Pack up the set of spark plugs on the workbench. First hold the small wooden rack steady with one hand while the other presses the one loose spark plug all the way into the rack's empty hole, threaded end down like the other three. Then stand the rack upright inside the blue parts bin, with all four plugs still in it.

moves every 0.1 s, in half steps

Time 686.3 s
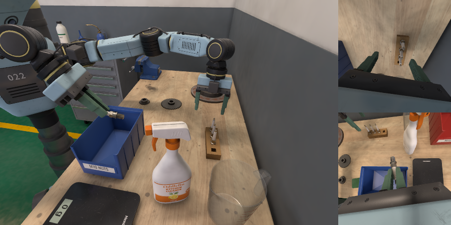C534 R458562342560580503505500400009e353507325 L537588381495599486596501471085e481539436

R457478474501542525500 L548556523496472500500
R462480478502536524500 L531540514496482500500
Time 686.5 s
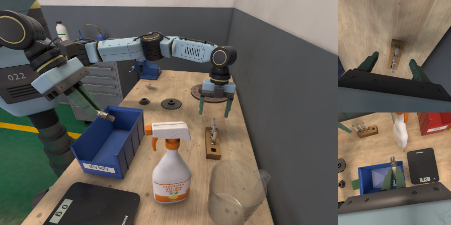C534 R452559338550586493485500401009e352503329 L543595384496599484599501483085e482542434

R470486480504528519500 L516524507497490499500
R481490488503520512500 L506510503
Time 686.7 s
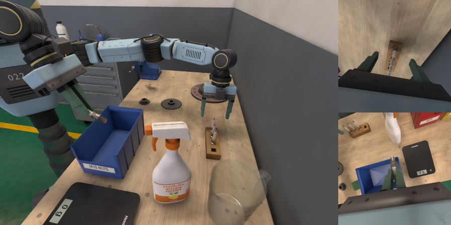C534 R449558336543590490476501403009e352501331 L544597385497598483599501486085e482544434

R488494495501510506500
R495498499499504503500
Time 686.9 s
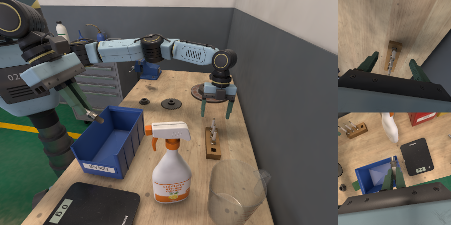C534 R449558336542590489473500404009e352501332 L544597385497598483599501486085e482544434

R499500498
hold
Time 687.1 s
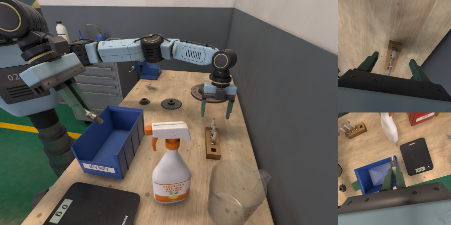C534 R448558336541590488473500404009e352501333 L544597385497598483599501486085e482544434

hold
L497514495500500500489
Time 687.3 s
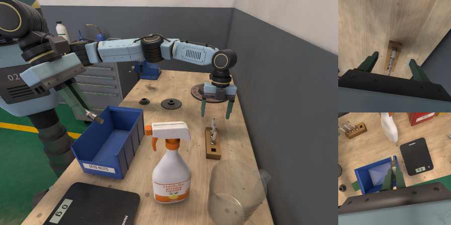C534 R449558336541590488473500404009e352501333 L544597385497598483599500486083e482544434

L495534487
L495554484
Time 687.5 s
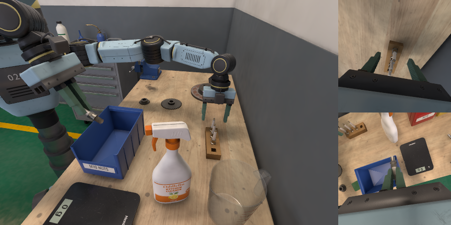C534 R448558336541590488473500404009e352501333 L544602383497598483599501486074e482546434

L496566486501500497500
L498562489e502522492
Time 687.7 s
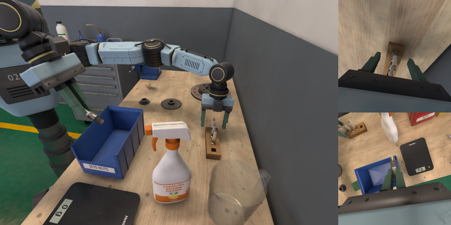C534 R449558336541590488473500404009e352501332 L543608382498599483599500486074e482549433

L499548494500500500500e498516489
L500534496e498514489
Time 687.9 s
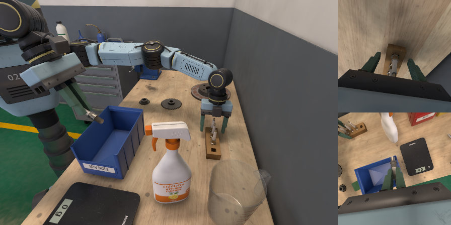C534 R449558336541590488473500404009e352501332 L543614381498599483599500486074e482550432

L500526496e499514491
L501514497e499508494
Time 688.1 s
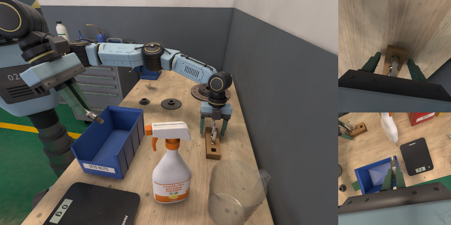C534 R449558336541590488473500404009e352501332 L543616380498599483599500486074e482552431

hold
hold
